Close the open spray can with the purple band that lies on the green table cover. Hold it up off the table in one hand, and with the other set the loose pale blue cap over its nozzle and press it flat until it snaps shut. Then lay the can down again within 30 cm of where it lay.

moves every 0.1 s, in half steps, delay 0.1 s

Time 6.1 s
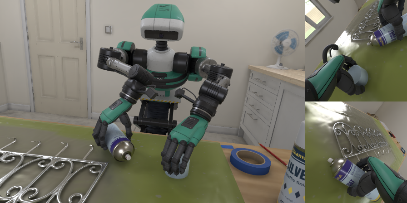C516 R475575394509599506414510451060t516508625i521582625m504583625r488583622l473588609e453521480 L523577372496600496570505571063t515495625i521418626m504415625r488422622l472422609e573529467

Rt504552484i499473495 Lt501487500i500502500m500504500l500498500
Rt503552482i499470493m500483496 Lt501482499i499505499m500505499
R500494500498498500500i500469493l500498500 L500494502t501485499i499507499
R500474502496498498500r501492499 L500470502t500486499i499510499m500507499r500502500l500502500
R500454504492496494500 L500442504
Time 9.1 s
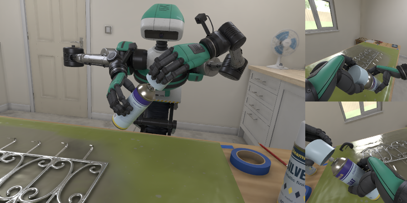C516 R488547404567565464452500412058t514510624i520583625m504583625r487583622l473583610e405523501 L507522394442576527562520576055t514489624i521419625m504418625r488423622l472421609e586519469

L481526513500502496500t503462490i499522496m500514497r500501500l500501500
L483524511r500505499l500502500
L487518509
Rl499499500 L490512507
L492510508
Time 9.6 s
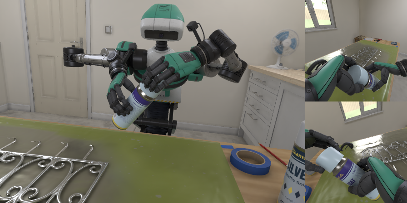C516 R488547404567565464452500412058t514510624i520583625m504583625r487583622l472583609e405523501 L503528397443577528563518576057t515490624i521419625m503418625r487424621l472423609e587522469

L492514508
L489516509
Rm501482496l500498500 L487520509
L483524511
L481526513
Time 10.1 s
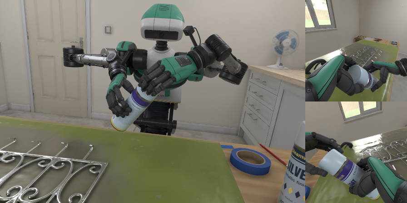C516 R487549404566565464451501413058t510510624i520582625m503583625r487584622l471584609e405524502 L501531398443577527562519576057t515491624i521419625m503418625r487425621l472423609e588524470

Rt508551483l501496500 L481526513
Rt509552483i501471494m501483496r501493499 L483526513
L483526513
L485526511
hold
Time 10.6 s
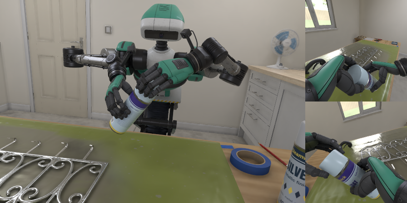C516 R487550404566566464451502413058t507510624i520582625m503584625r487585621l471584609e405524502 L499533399442577527562520576057t515491624i521419625m503418625r487425621l472423609e588525470

hold
hold
L485524511t503455488i499524495m501514498r500504500
L483528513
L481530513t504454487i499525495r501505500
L481532513
